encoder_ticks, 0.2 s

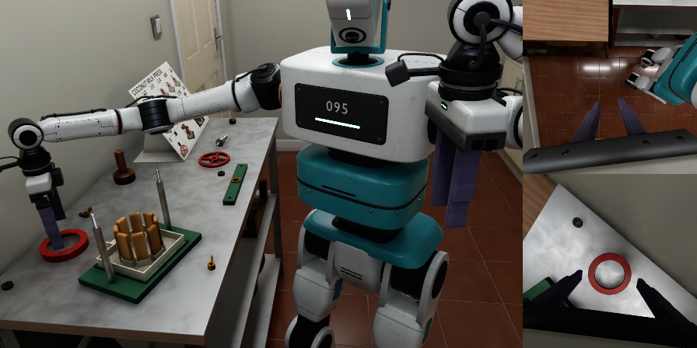R joints 65 56 -45 49 64 -98 15, 507 -582 59, 0 0 -100, -49 -87 0, 128. L joints 119 64 -76 123 125 -114 19, 294 264 304, 0 0 -100, -77 -64 0, 44. Torso joints 385. Base. Camera 840 403 641, -66 -59 -46, -63 77 -7
2787,2688,1534,2611,2776,930,2221,128,3405,2772,1180,3451,3475,750,2267,44,385,0,0,2048

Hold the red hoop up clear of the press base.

2784,2689,1535,2612,2777,932,2221,128,3405,2772,1180,3451,3475,750,2267,44,385,0,0,2048
